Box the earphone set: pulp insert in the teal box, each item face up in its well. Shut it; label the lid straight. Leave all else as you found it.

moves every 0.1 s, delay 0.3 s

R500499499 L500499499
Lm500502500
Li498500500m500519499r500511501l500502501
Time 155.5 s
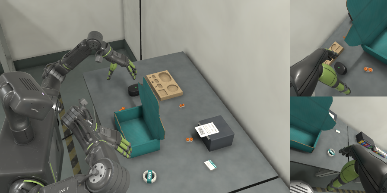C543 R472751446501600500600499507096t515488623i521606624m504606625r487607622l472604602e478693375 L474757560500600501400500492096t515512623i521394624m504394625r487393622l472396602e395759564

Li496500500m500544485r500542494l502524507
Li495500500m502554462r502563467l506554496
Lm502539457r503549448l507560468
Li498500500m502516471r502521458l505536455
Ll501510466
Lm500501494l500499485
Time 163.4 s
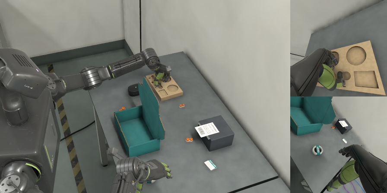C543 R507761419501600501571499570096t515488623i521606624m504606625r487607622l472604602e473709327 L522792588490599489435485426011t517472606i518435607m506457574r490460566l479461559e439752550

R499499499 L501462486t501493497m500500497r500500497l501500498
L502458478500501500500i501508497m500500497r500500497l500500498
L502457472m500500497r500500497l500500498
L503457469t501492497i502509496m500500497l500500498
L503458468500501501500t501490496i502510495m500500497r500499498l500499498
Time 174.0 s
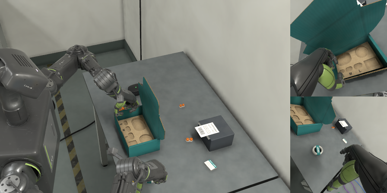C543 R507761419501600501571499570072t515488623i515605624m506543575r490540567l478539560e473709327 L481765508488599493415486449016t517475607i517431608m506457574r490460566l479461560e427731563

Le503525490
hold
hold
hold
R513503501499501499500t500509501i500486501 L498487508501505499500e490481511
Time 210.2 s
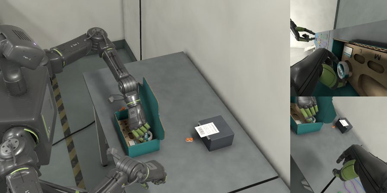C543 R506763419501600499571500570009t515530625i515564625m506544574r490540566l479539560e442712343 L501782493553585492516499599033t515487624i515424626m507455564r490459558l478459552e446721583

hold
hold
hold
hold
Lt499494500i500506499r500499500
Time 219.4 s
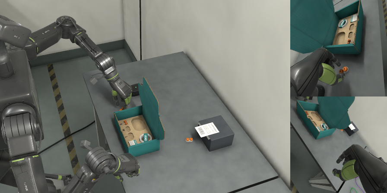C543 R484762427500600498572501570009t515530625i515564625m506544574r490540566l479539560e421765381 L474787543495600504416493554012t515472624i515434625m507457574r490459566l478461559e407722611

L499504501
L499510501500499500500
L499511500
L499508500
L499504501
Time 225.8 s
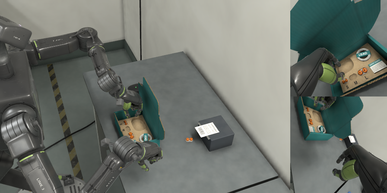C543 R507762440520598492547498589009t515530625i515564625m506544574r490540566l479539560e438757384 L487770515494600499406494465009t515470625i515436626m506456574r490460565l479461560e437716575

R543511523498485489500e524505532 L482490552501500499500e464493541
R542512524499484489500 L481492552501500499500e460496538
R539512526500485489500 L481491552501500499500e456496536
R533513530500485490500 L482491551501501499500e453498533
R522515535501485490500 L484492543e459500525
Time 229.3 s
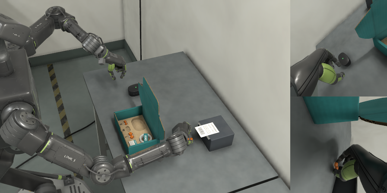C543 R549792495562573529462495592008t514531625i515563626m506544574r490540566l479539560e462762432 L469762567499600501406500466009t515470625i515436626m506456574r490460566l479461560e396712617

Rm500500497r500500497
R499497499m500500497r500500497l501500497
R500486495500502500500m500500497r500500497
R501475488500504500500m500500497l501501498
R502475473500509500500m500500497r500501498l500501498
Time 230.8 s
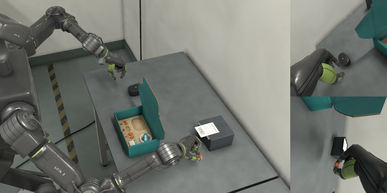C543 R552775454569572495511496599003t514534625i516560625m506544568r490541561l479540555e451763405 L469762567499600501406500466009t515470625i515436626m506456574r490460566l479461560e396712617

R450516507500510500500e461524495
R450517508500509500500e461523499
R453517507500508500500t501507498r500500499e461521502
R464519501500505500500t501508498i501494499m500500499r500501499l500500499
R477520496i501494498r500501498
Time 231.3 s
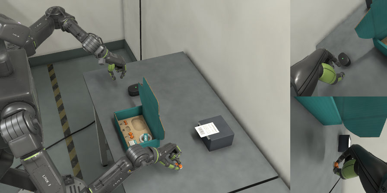C543 R530781452567572481531495595003t514534625i516560625m506544568r490541561l479540555e434773399 L469762567499600501406500466009t515470625i515436626m506456574r490460566l479461560e396712617

R489513496t501506498i501494498m500500499
Ri500495498
Rr500500501
hold
Ri501495499m500500501l501500501
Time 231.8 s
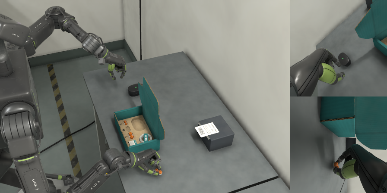C543 R514791452566572476539495592003t514534625i516560625m506544568r490542559l478540554e418779398 L469762567499600501406500466009t515470625i515436626m506456574r490460566l479461560e396712617

R499499500
hold
R499500501
hold
R499499500
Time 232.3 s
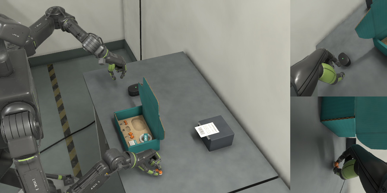C543 R514791452566572476539495592003t514535624i516560626m506544568r490542560l479540555e418779398 L469762567499600501406500466009t515470625i515436626m506456574r490460566l479461560e396712617

hold
hold
R499500500502500500500
R499501500503500500500
R499501500
R499500500501500500500
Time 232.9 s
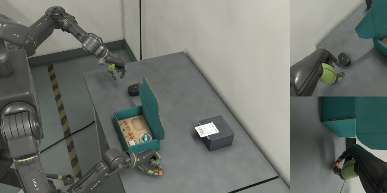C543 R514791452566572477538495592003t514535624i516560626m506544568r490542560l479540555e418779398 L469762567499600501406500466009t515470625i515436626m506456574r490460566l479461560e396712617

hold
hold
R499497500t501504499i500496499
R499494500t500501500i500499500
R499487500500500501500t500499500i500501500
R499482500501501503500t500497500i500503500
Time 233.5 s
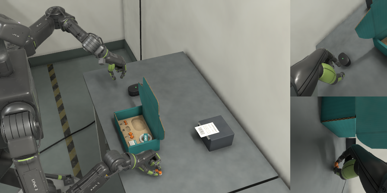C543 R514792453565573479539492592003t514535624i516560626m506544568r490542560l479540555e417780398 L469762567499600501406500466009t515470625i515436626m506456574r490460566l479461560e396712617

R501486500502503508500t500496500i500504500
R502493500504504513500
R502497500505504515500m500500502r500500502l500500502
R502498499505505515500t501499500m500499504
R501499499505505515500r500500502
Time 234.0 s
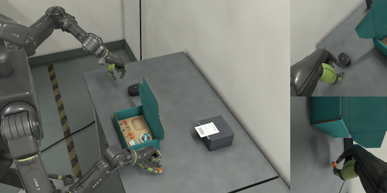C543 R514786453560577478541493591007t514531625i516563626m506544568r490542560l479540555e422778398 L469762567499600501406500466009t515470625i515436626m506456574r490460566l479461560e396712617

R501499499505504515500i500499500m500500503r500500502l500500502
R502498499505504515500m500500502e519496511
R502498500505505515500r500500502
R502499500505505515500r500499501l500499501
R502499499506505515500m500500501r500499501
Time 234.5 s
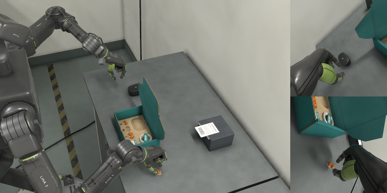C543 R514786452534592482550498586010t515530625i516565626m507543572r490542563l479540557e433775402 L469762567499600501406500466009t515470625i515436626m506456574r490460566l479461560e396712617

R502499499506505515500r500499501
R502499499505504513500l501500501
R501499499503502508500
hold
hold
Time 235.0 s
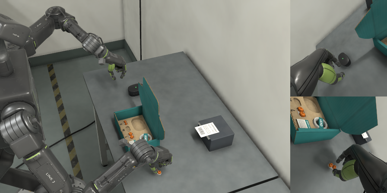C543 R515787452504599491558505581009t515529625i516564626m507543574r490541565l478539559e442773407 L469762567499600501406500466009t515470625i515436626m506456574r490460566l479461560e396712617

R497504502500497500500
R497510503501494500500
R498511502500495500500
R499509501
R499505500
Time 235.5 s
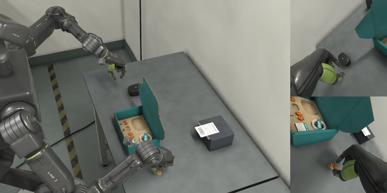C543 R514788453497600494558507581009t515529625i516564626m507543574r490540566l479539560e444772408 L469762567499600501406500466009t515470625i515436626m506456574r490460566l479461560e396712617

hold
R498500499500499500500i499501500
Ri499500499
R499500499500500500500i499500499
Rt500506500i500494500
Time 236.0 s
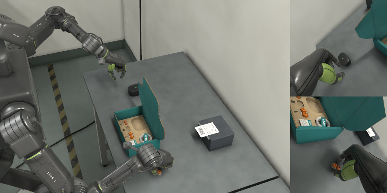C543 R514792453497600494554507584009t515529625i516564626m507543574r490540566l479539560e443773408 L469762567499600501406500466009t515470625i515436626m506456574r490460566l479461560e396712617

Ri500496500
Rt500506500i501494500
R499500500t500506500i501493500
Rt500503499i500496499
Rt501506497i501493497m500500497r500500498l500500498
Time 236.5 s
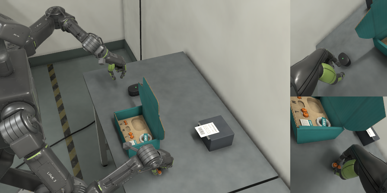C543 R514792453498600494553506584004t515534625i515562626m507543574r490540566l479539560e442773408 L469762567499600501406500466009t515470625i515436626m506456574r490460566l479461560e396712617

R499498500r500500497
R497486501500501500500t501509498i501491498m500500497l500500497
R495471504500503499500m500500497r500500497
R489462510500509499500m500500497r500500497l501500498
R483460516500515500500m500500497l500501498
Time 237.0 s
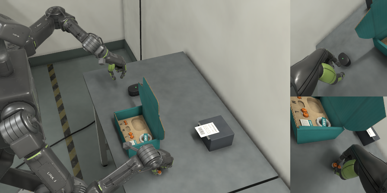C543 R514791453497600494554507584002t515535624i516560625m507543572r490540564l479539558e443773408 L469762567499600501406500466009t515470625i515436626m506456574r490460566l479461560e396712617

R480459519500517500500
R480460520500518500500m500501498r500501498l500501498e515489505
R479464525500518501500e520481499
R477471531501517501500e523477499
R475484539501515501500e522479505
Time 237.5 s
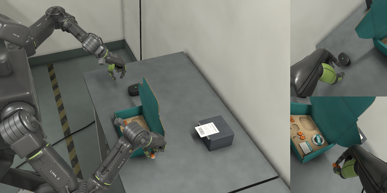C543 R505769462497600495574506567001t515535625i515560626m507544568r490541560l479540554e449769410 L469762567499600501406500466009t515470625i515436626m506456574r490460566l479461560e396712617

R475496545500513500500e521482513
R476502548500511500500e521484521
R477505548501509501500e521485526
R478509547501509501500e520485529
R479514544501508500500e516486529
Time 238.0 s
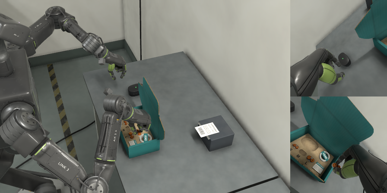C543 R494761481497600495588505546002t515535625i515560626m507545567r490541559l479541553e458760413 L469762567499600501406500466009t515470625i515436626m506456574r490460566l479461560e396712617

R483526536501505500500e509490521
R489537527500503500500e501503512
R494538515e494512505
R497532506
R499518501
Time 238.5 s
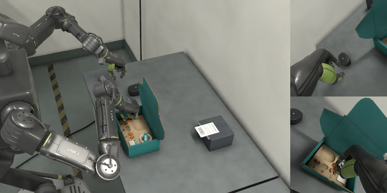C543 R484771505496600497594505534002t515535625i515560626m507545567r490541559l479541553e467752427 L469762567499600501406500466009t515470625i515436626m506456574r490460566l479461560e396712617

hold
hold
hold
hold
hold
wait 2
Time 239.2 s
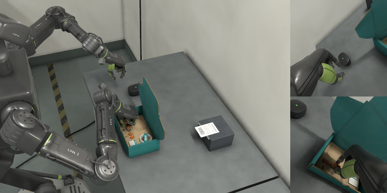C543 R483783508496600497594505533002t515535625i515560626m507545567r490541559l479541553e465757428 L469762567499600501406500466009t515470625i515436626m506456574r490460566l479461560e396712617

R500502498500500501500
R500505497500501502500
R500505497
R500504498
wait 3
Rt501504499i501496499
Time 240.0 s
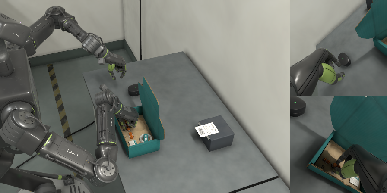C543 R484785507494600497594507532002t515535625i515559626m507545567r490541559l479541553e464758427 L469762567499600501406500466009t515470625i515436626m506456574r490460566l479461560e396712617

R499498499t500499500i500499500
R499497499t500498500i500502500
Rt500496500i499504500
R500498500t500496500i499505500
Ri499503500m500500501r500500501l500500501
Rt500499499i500500499m500500502r500500503
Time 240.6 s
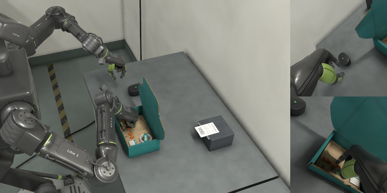C543 R483785507494600497594507533004t515533625i515560626m507545567r490541559l479541553e464758427 L469762567499600501406500466009t515470625i515436626m506456574r490460566l479461560e396712617

R499499499t500501499r500500504l500499502
R499497499i500499499m500500502
R499490499m499500502l500500502
R499481499m499500502r499500502l500500502
R499473499m500500502
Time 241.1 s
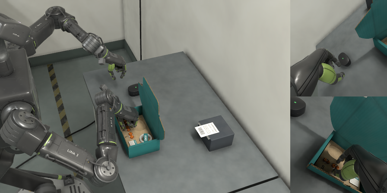C543 R484784507494600497594507533009t515530624i515563626m507545569r491541562l479540555e464757427 L469762567499600501406500466009t515470625i515436626m506456574r490460566l479461560e396712617

R499471499m500500502r500500502l500500502
R499481500i500499500m500500502
R499493499r500499501
Rm500500501r500499501
Rm500499501l501499501
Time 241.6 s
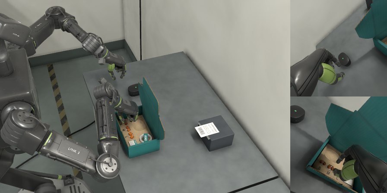C543 R483774507494600497594506533008t515531624i515563625m506544572r490541565l478540558e467754430 L469762567499600501406500466009t515470625i515436626m506456574r490460566l479461560e396712617

hold
R500499500m500499501e495511504
R500499500501500500500m500500501e487524512
Re482530516
Re480528518
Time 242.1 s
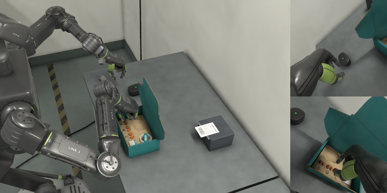C543 R483772507494600497594506533007t515531624i515562625m506544574r490540566l479539559e467753430 L469762567499600501406500466009t515470625i515436626m506456574r490460566l479461560e396712617

Re480525520
R500499499e483519517
Re491510509
hold
hold
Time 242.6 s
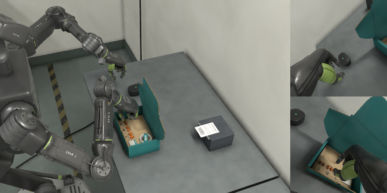C543 R483773507494600497594507533007t515531624i515562625m506544574r490540566l479539559e458767439 L469762567499600501406500466009t515470625i515436626m506456574r490460566l479461560e396712617

hold
R500497487500498500500 L502501499503508499500t500507500i500494500
R500494473500495499500 L504502500505515499500t500519500i500482500
R501492460500493499500e504490453 L504503501505517500500t500529500i500471500
R501490452501492499500e507477435 L504503500505518500500t500526500i500474500
R502489448501492499500e502469427 L504503500505518499500
